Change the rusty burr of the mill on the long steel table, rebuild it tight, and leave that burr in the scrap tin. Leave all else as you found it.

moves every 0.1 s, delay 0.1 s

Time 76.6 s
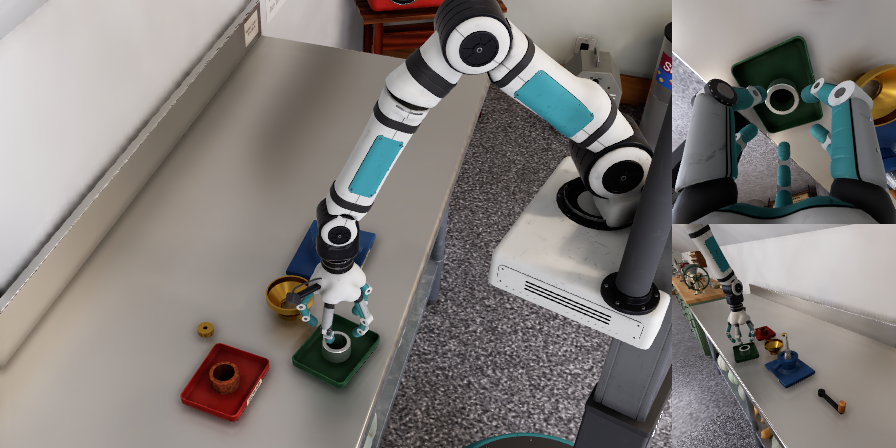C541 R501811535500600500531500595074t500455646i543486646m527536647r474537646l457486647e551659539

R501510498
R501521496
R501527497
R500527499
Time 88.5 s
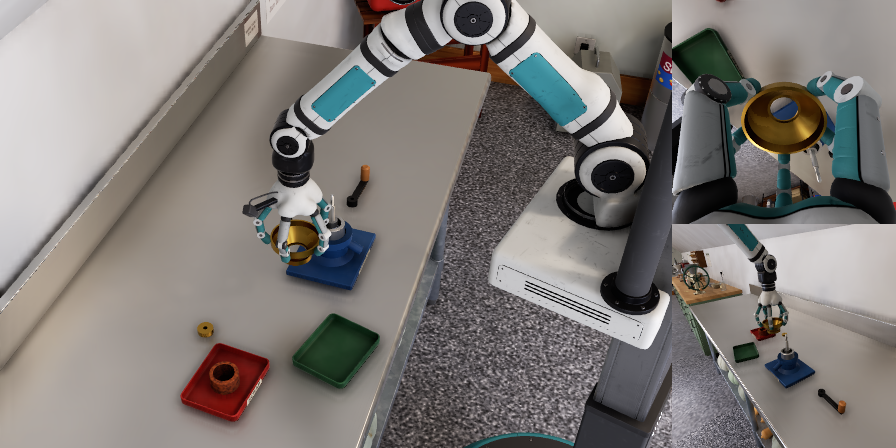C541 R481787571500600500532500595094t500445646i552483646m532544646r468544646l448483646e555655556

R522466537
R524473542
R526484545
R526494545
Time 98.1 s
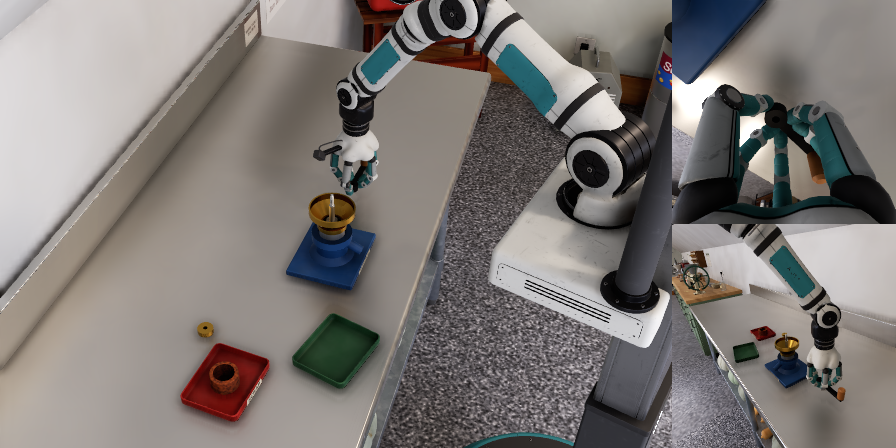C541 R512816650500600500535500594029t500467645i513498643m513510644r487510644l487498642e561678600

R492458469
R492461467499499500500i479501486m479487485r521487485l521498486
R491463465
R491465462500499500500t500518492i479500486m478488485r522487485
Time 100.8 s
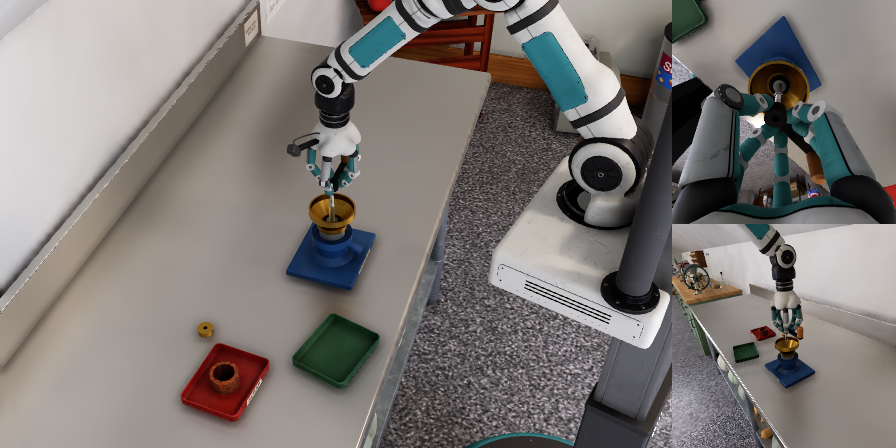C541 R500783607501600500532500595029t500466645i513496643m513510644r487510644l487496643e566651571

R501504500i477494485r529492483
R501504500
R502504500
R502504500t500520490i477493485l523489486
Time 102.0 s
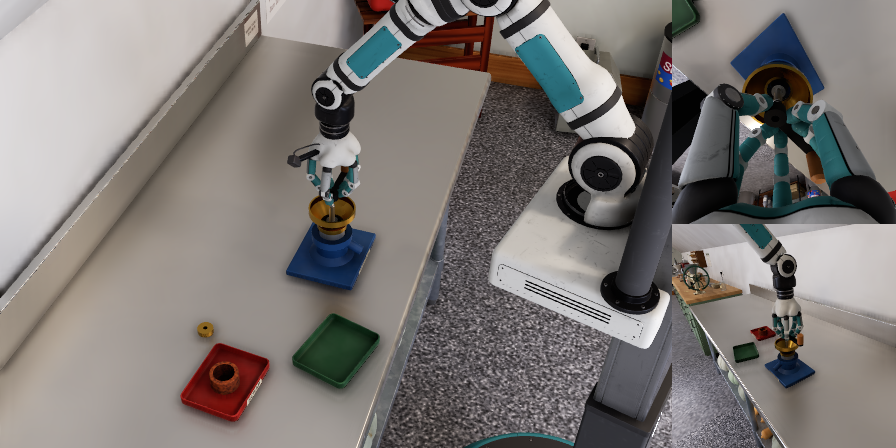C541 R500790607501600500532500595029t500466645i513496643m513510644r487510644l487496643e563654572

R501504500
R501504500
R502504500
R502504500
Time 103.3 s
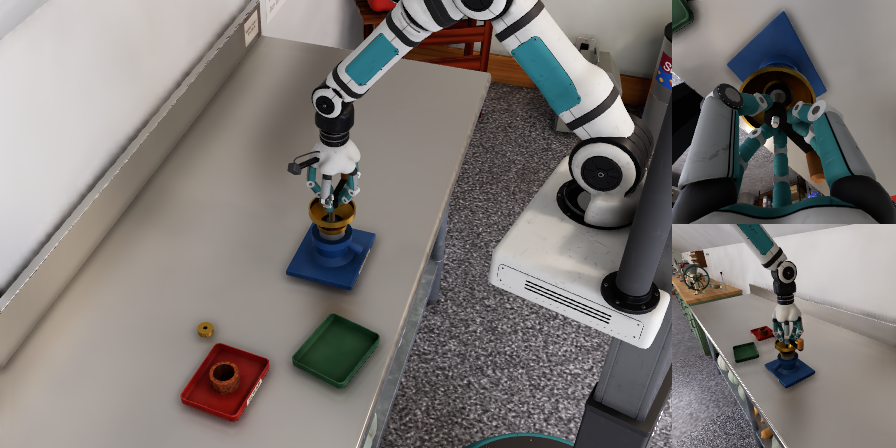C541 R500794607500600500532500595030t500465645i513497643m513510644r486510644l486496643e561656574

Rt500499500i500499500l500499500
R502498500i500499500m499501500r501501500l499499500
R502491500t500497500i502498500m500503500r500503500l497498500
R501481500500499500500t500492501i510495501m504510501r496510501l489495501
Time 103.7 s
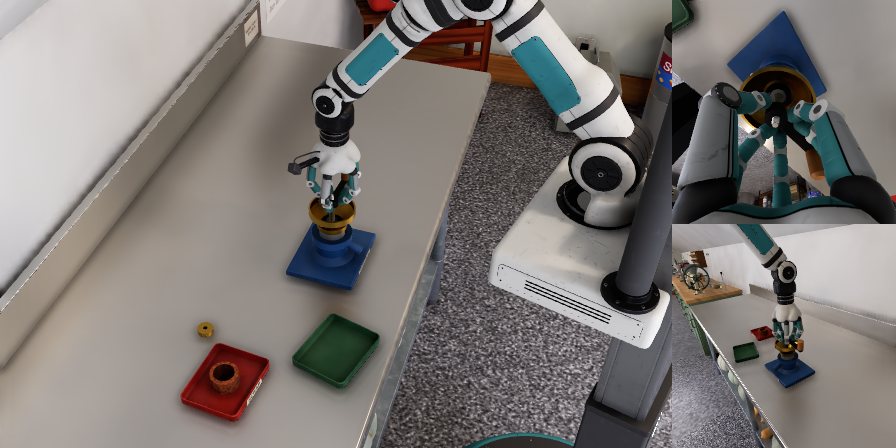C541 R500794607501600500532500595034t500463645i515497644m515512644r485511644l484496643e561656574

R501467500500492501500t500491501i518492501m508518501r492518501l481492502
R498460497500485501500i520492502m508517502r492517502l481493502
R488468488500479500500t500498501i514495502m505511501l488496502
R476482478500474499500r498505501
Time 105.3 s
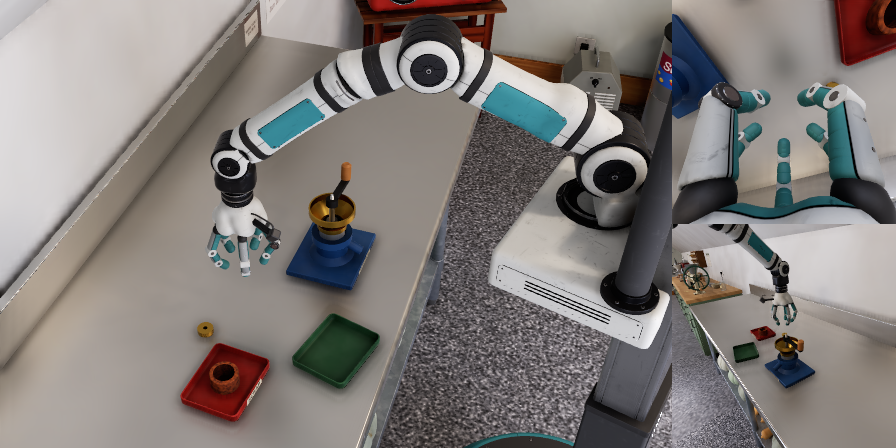C541 R453800564501600501400501509062t500461647i537488647m523531646r477531647l464488646e538678554

R467527470499468501500
R470528472500471501500
R477526478500476501500
R485521485500481501500
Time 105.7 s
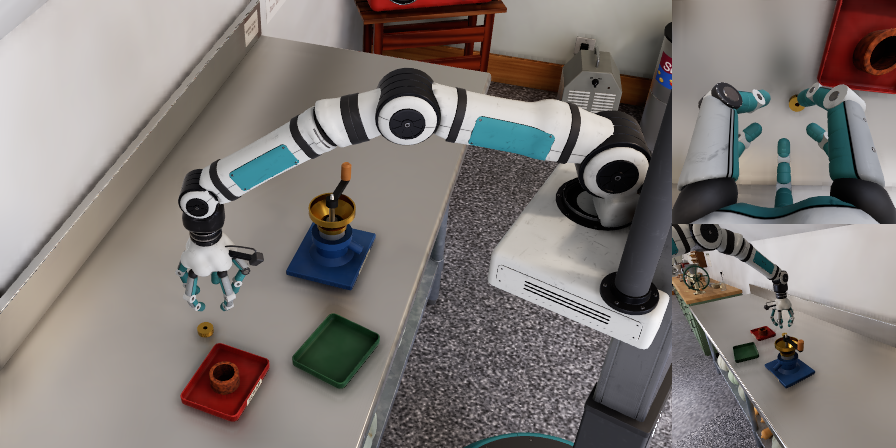C541 R439812551501600500407501463062t500461647i537488647m523531646r477531647l464488646e530698548

R493511493500490501500
R499503498
hold
hold
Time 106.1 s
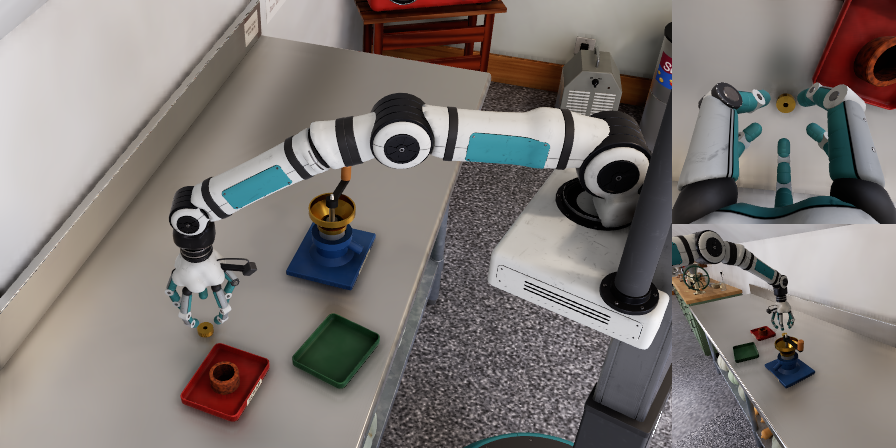C541 R436817548500600500412500452062t500461647i537488647m523531646r477531647l464488646e528708546

hold
R500509499500491500500
R498520499500484500500
R499527499500483500500
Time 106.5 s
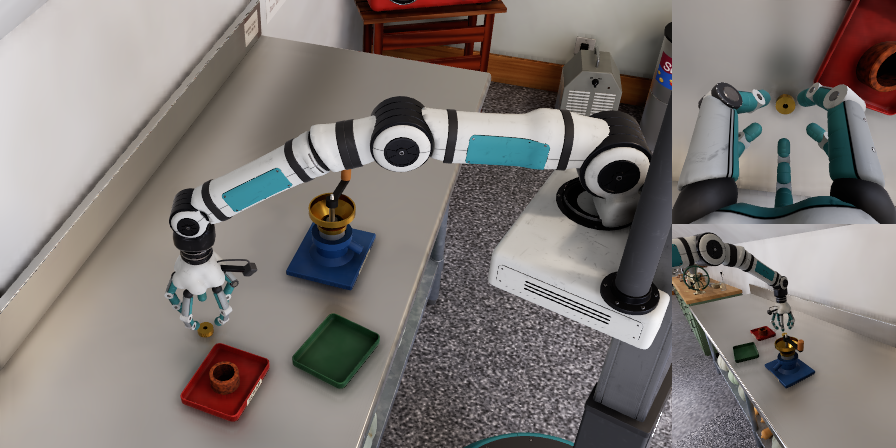C541 R435820548500600500417500444062t500461647i537488647m523531646r477531647l464488646e527710546

R500526500500487500500
R501521500500493500500
R502513500
R502505500
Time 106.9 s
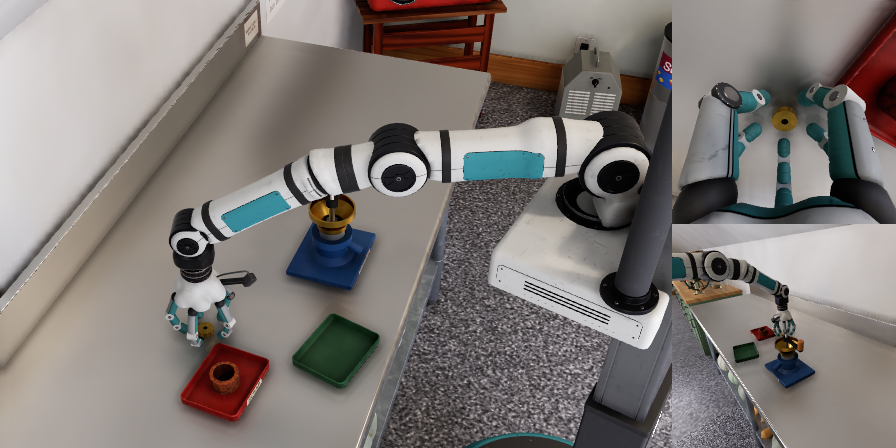C541 R434830548501600500427501432062t500461647i537488647m523531646r477531647l464488646e527723546

R502500500500500501500
hold
hold
hold
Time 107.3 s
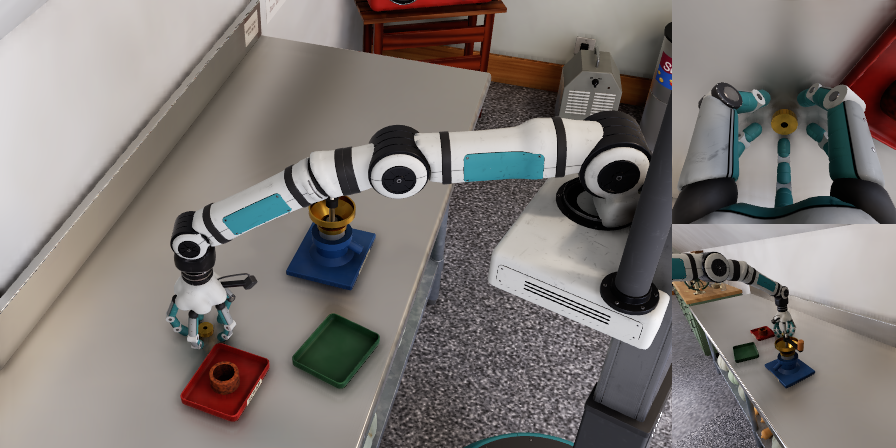C541 R434831548500600500427500432062t500461647i537488647m523531646r477531647l464488646e527724546

Rt500504500i497501500m498498500r502497500l503501500
Rt500507500i493502500m496495500r504495500l506502500
Rt500510500i490503500m495493500r506492500l509503500
Rt500510500i489503500m494492500r507491500l510504500
Rt500511500i489504500m494491500r507491500l511504500
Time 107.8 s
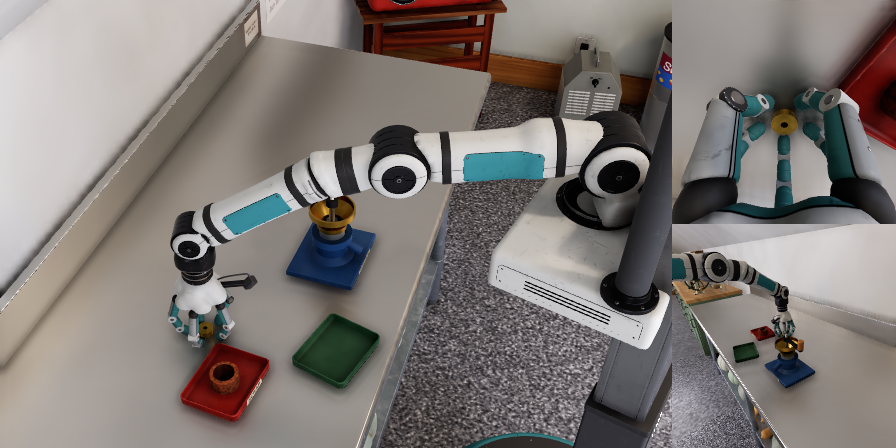C541 R434831548500600500427500432047t500469647i530490647m519526646r481525647l470490646e527724546

Rt500505500i495502500m494492500r503496500l505502500
Rt500505500i495502500m497496500r503496500l505502500
Rt500501499i498501499m500500499r501498499l502500499
Rt500506497i492503496m496495496r505493496l508502496
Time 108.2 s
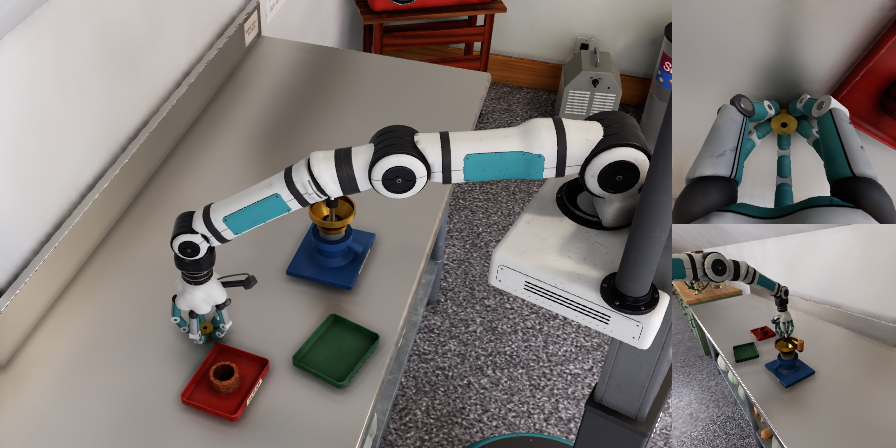C541 R434831548500600500427500432030t500477647i522493647m513519647r486519647l478493647e527724546

Rt500511494i484505491m491488492r510487491l515505491
R502494501500497500500t500515492i479506488m488484489r513483488l520507488
R502485501500492500500t500515492i478506487m488483489r513482487l520507488
R507475505500487501500
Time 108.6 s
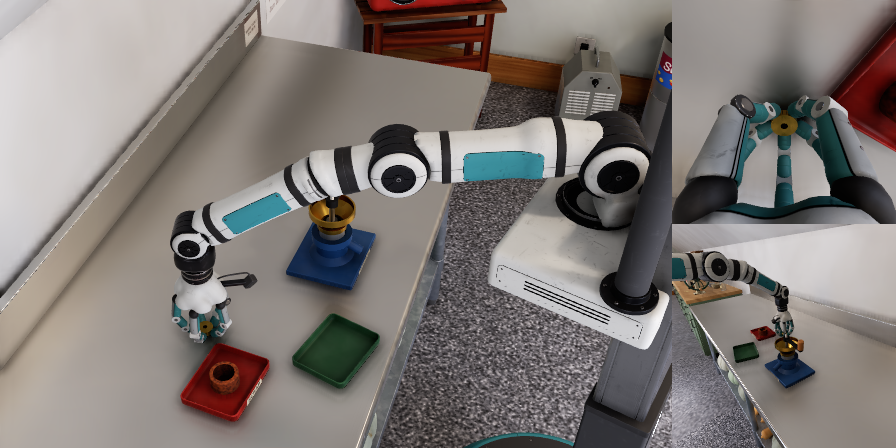C541 R434830548500600500429501430026t500480645i520493645m512517645r488517645l480493645e527724546

R516468512500484500500i479507488
R523464518500482500500
R529464524499479500500m489483489r512482488
R533464528500477500500
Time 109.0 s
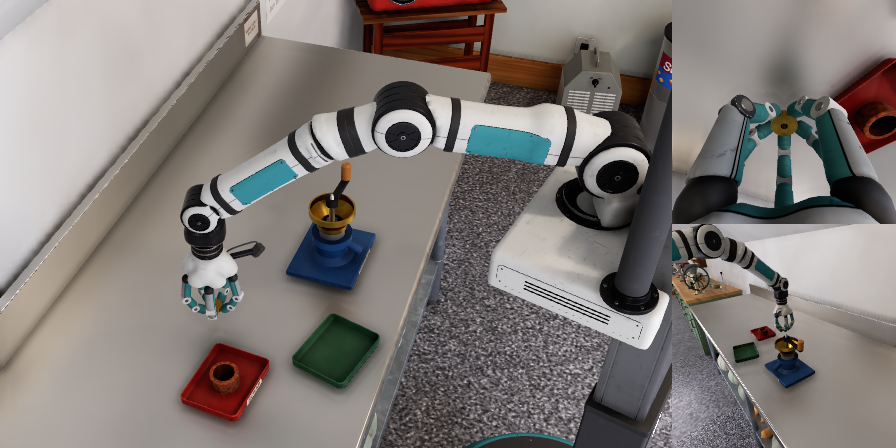C541 R441817554499600500448500414026t500480645i520493646m512517645r488517645l480493645e528704548

R536466529500474499500
R537468529500472499500
R537470530500472500500
R537470531500471500500
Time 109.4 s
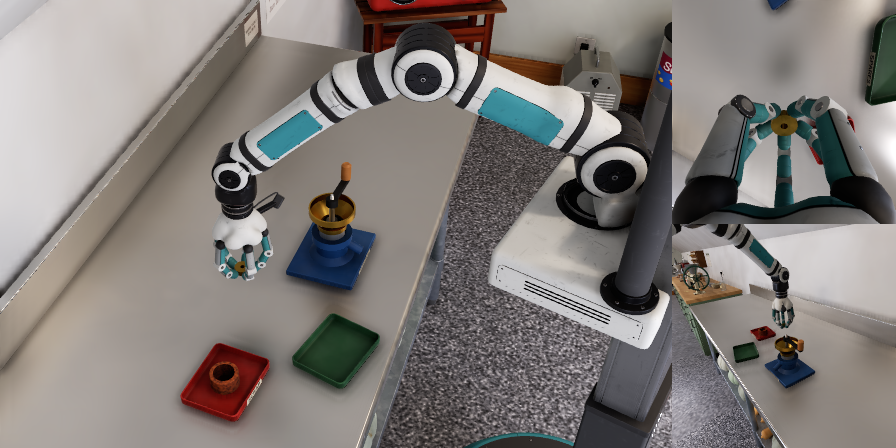C541 R456803566499600500485500401026t500480645i520493646m512517645r488517645l480493645e536681554

R538471531500470499500i479508487l519508489
R538472532501470499500
R538474532501471499500
R539475532500472499500
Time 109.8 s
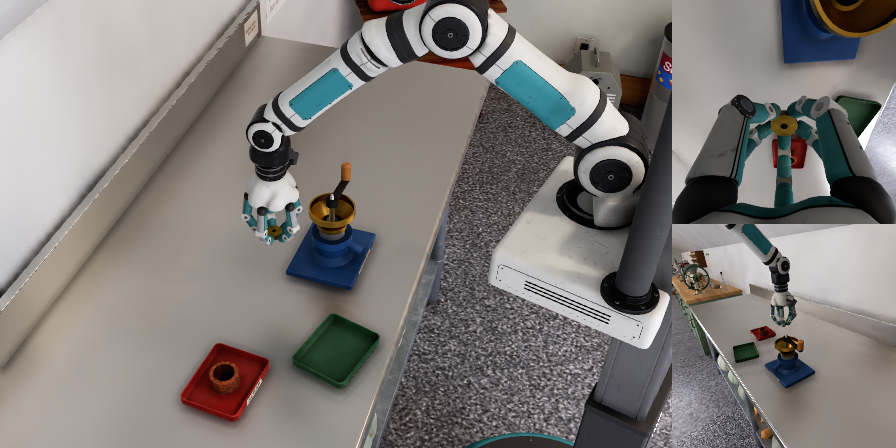C541 R471791580499600500528500404026t500480645i520493646m512517645r488517645l480494645e547665560

R540476533500474500500
R540478533500476500500
R541482533500478499500
R538489531500480499500
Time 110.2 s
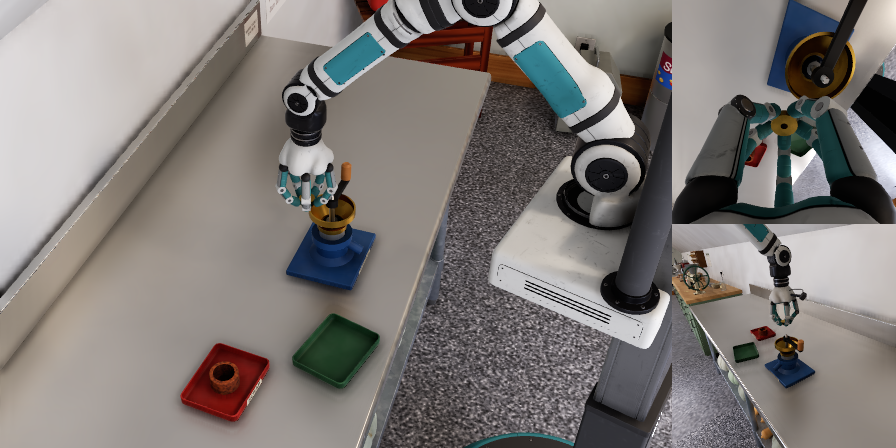C541 R488782594499600500561500421026t500480645i520493646m512517645r488517645l480494645e559654565

R529500525500483500500
R519507516500487500500
R510506507
R504501502
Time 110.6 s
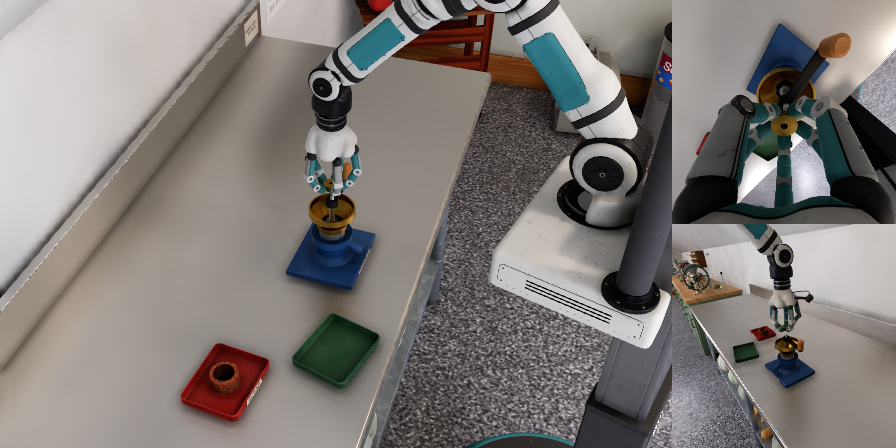C541 R499783603500600499577500437026t500480645i520493646m512517645r488517645l480494645e566651569

R502498500501500500500
Ri479509487m489482488r511481488
R501499500
hold
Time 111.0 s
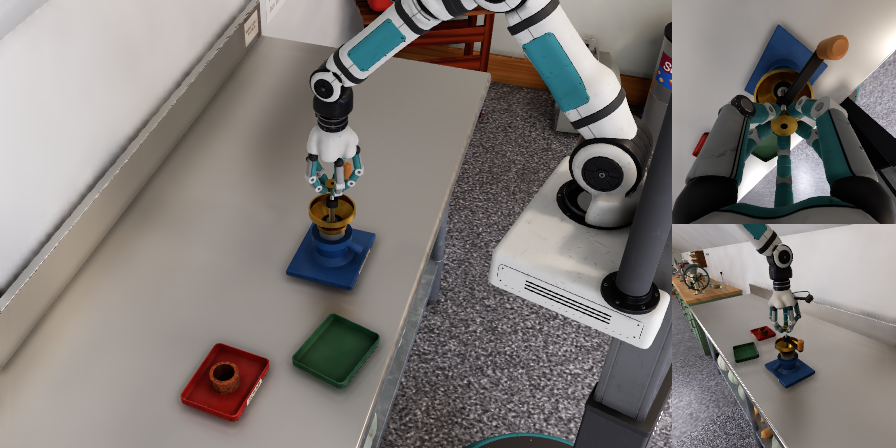C541 R499783603500600500578500437026t500480645i520494646m512517645r488517645l480493645e566651569

hold
hold
hold
R502501501
R501504501
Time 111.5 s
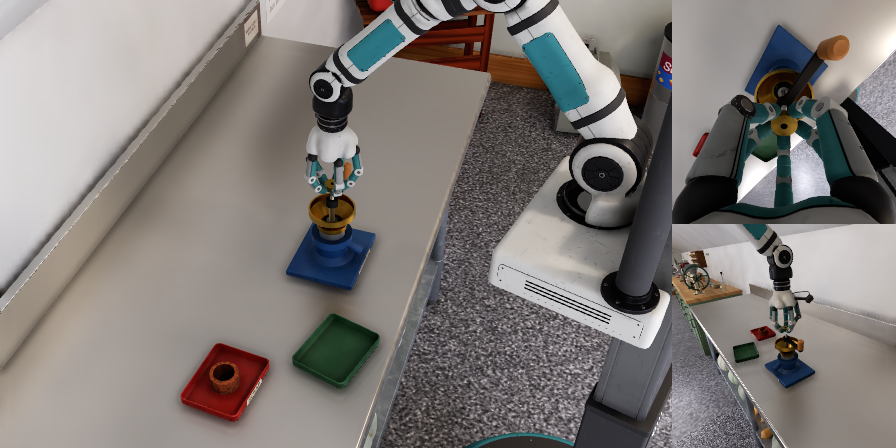C541 R499783603500600500577500437026t500480645i520494646m512517645r487517645l480493645e566651569

R501505501
R502505500
R502504500
R502504500i479507487m490482488l519509489
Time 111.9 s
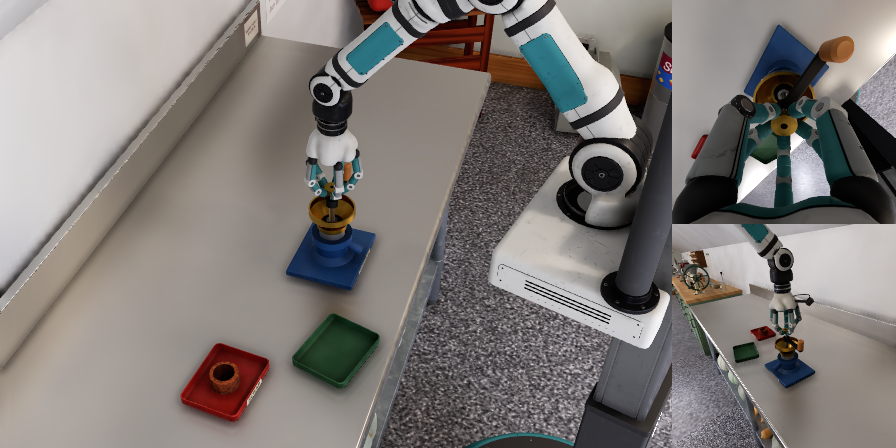C541 R499785603500600500577500437026t500480645i520494646m512517645r487517645l480493645e565652570

R501504500
R501505500
R501505501
R502504501
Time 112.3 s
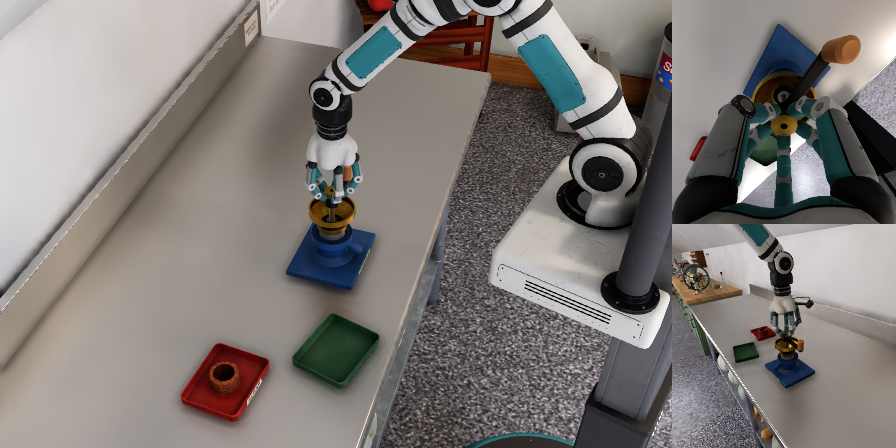C541 R498788603500600500577500437026t500480645i520494645m512517645r487517645l480494645e564653570

hold
R502500500
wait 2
R502500500500503500500
R502500500500507500500
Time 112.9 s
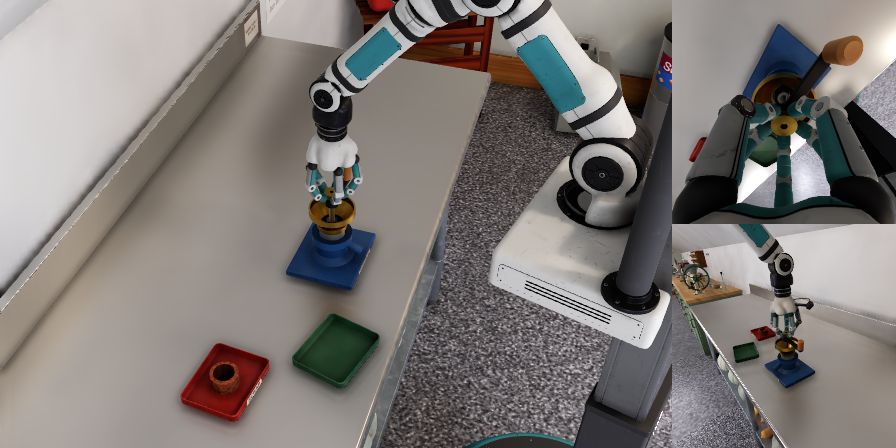C541 R499788603500600500577500437026t500480645i520494645m512517645r487517645l480494645e563653571

R502500500500513500500
R502500500500520500500
R502500500500534500500
R502500500499546500500
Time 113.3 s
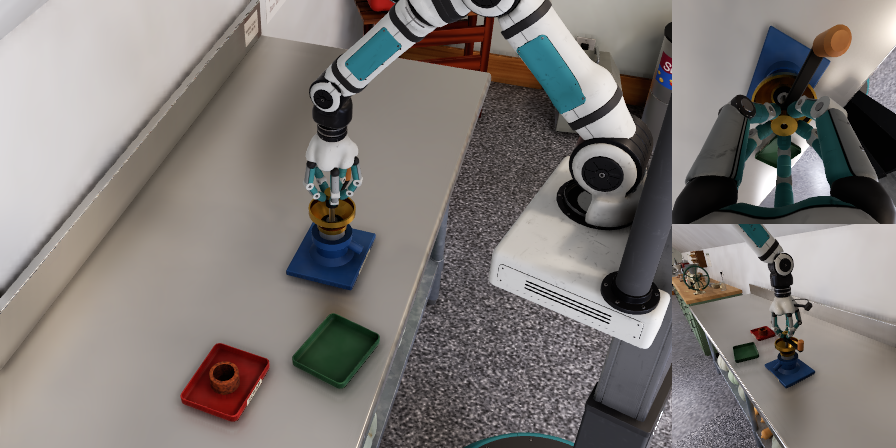C541 R499788603500600500564500424026t500480645i520493645m512517645r488517645l480494645e563653571

R502500500499552500500
R502500500500554500500t500513493i479509487m489482488
R502500500500554500500
R502500500500554500500
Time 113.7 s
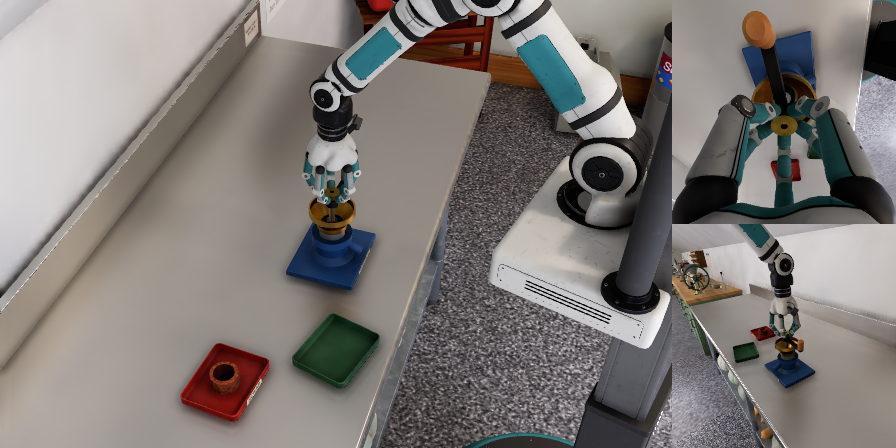C541 R499788603500600500498500400026t500480645i520493645m512517645r488517645l480494645e563653571

R501500500500554500500
R501500500500554500500
R501500500500553500500
R501500500500553500500
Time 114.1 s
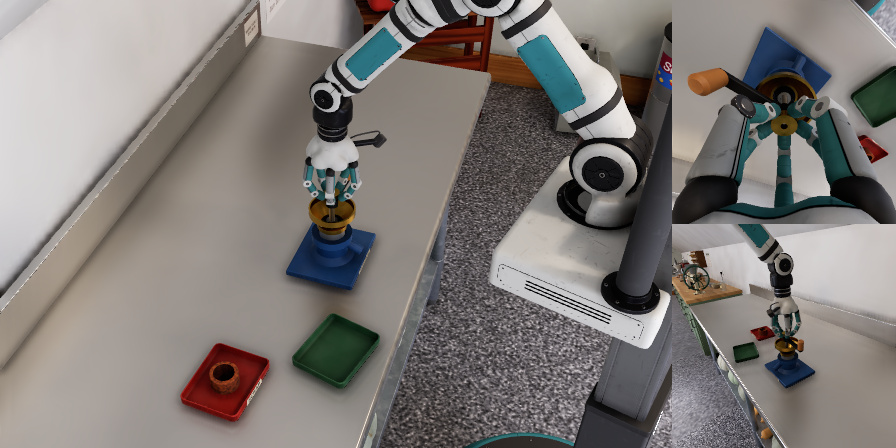C541 R499788603500600500427500432026t500480645i520494645m512517645r488517645l480494645e563653571

R501500500500553500500
R501500500500554500500
R501500500500554501500
R501500501500553501500
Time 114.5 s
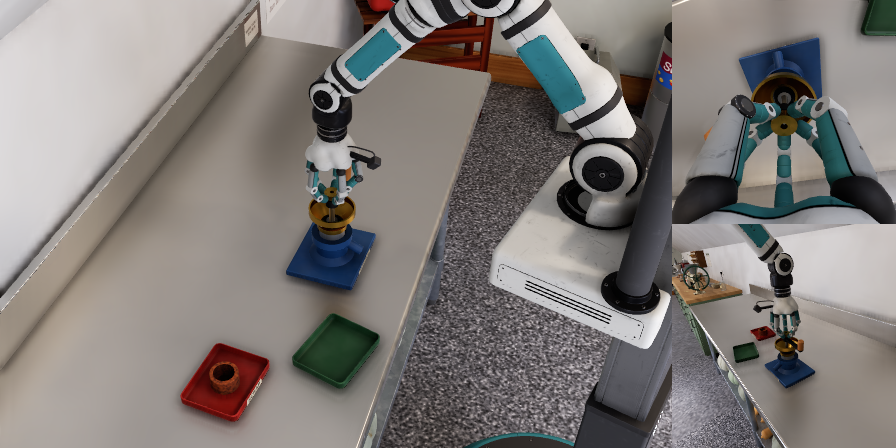C541 R499788603500600501400500504026t500480645i520494645m512517645r488517645l480494645e563653570

R501500501500553500500
R501500501500554500500
R501500501500554501500
R502500501500553501500
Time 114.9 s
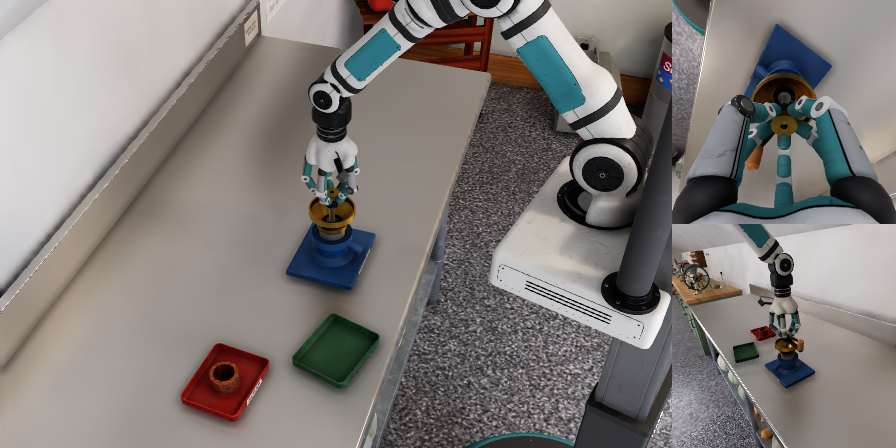C541 R499789603501600500432500574026t500480645i520494645m512517645r488517645l480494645e563654571

R502500501500553500500i480510487m488483488l519507488
R502500501500553500500
R502500501500553500500
R502500501500554501500
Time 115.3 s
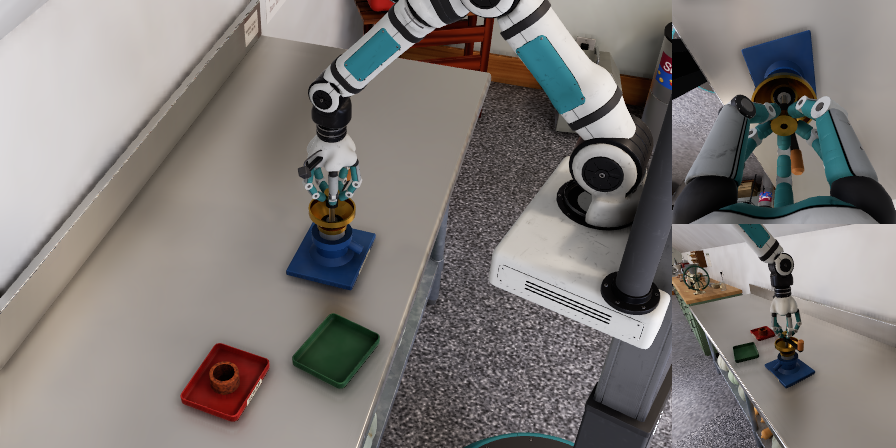C541 R499789603501600500504500600026t500480645i520494645m512517645r488517645l480494645e563654571

R502500501500554500500
R502500501500553500500i479508487l519508488
R502500500500553500500
R502500500500554500500
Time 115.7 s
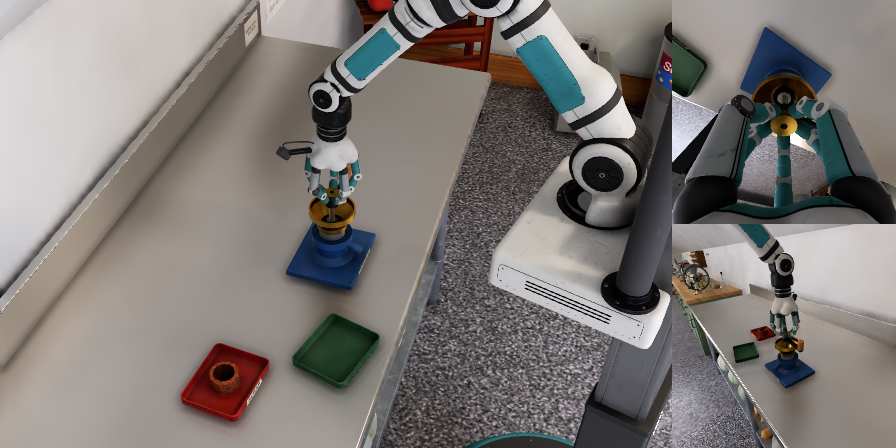C541 R498789603500600500574500567026t500480645i520495645m512517644r487517645l480493645e563654571

R502500500500550500500
R502500500500545500500
R502500500500536500500
R502500500500527500500
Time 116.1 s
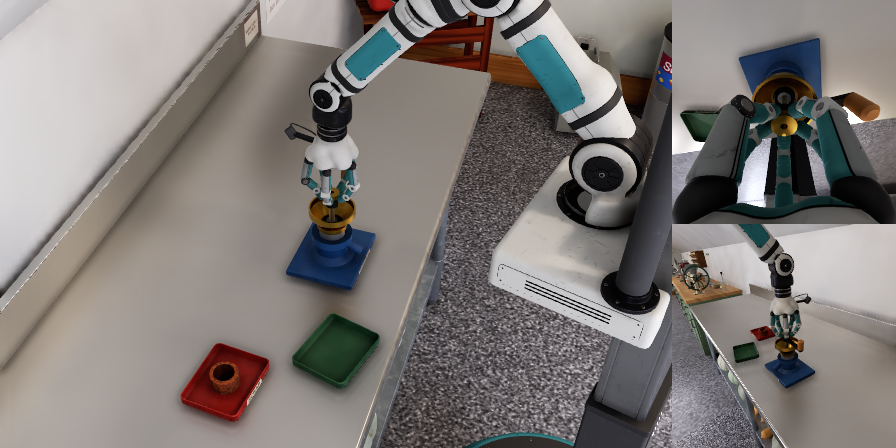C541 R498789603500600500600500500026t500480645i520494645m512517645r487517645l480493645e563654571

R502500500500516500500
hold
hold
Ri480507488m490483489r511482489l518509490
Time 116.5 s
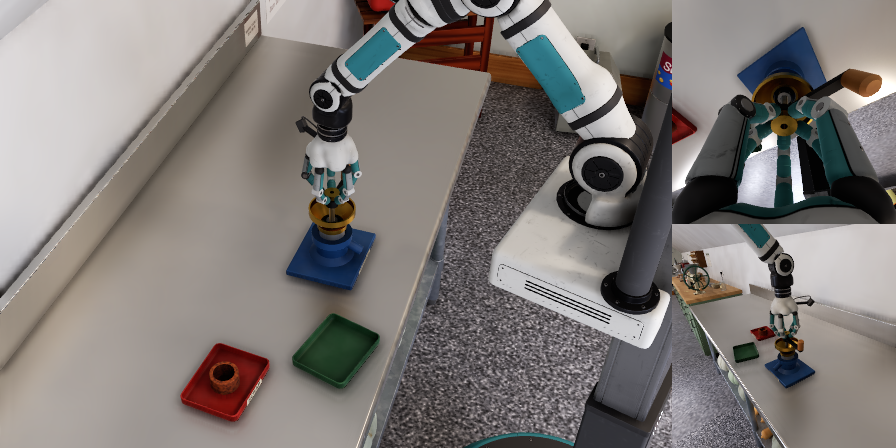C541 R498789603500600500597500474026t500480645i520494645m512517645r487517645l480493645e563654571

Rt500506497i490503495m495491495r505491495l509504495
R502500500500496500500t500499500i500501500m499500500r500499500l501500500
R502500500500490500500i501500500m500501500r500501500l499500500
R502501500500482500500r500501500
R502501500500467500500t500500499i500500499m501500500
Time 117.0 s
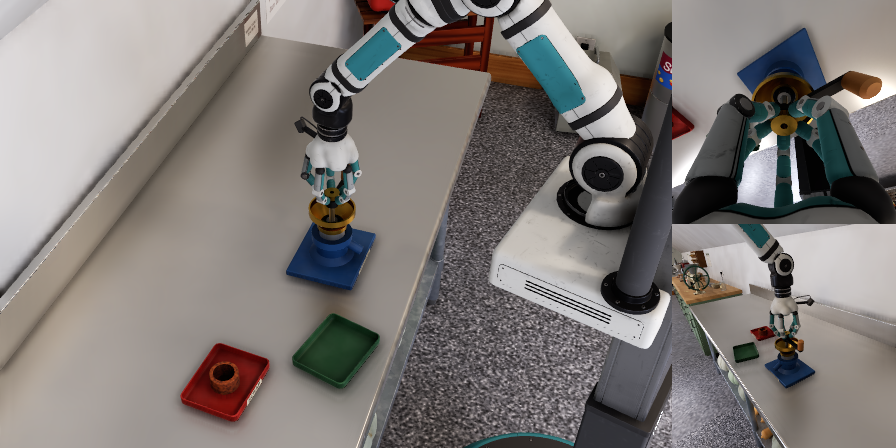C541 R499789603500600500598500480029t500478646i522494646m512519645r486518646l479492646e563653571

R502500500500453500500t500499500i501500500m501500500r499501500l499500500
R502499500500446500500t500496500i504499500m503502500r498503500l496499500
R502498500500446500500t500496500m503503500
R501498500500446500500i502499500m502502500l498500500
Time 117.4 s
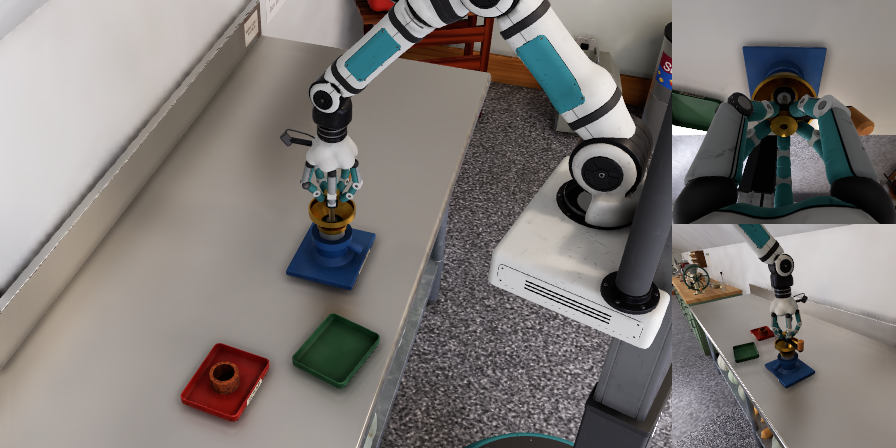C541 R499789603500600500592500540032t500476646i523494646m513520645r486519646l477492646e563654571

R501499501500446500500i502499500r499502500l498500500
R501499501500446500500t500498501i502499501m501501501
R502499500500446500500i502499501r499502501l498499501
R502498500500446501500m501501501
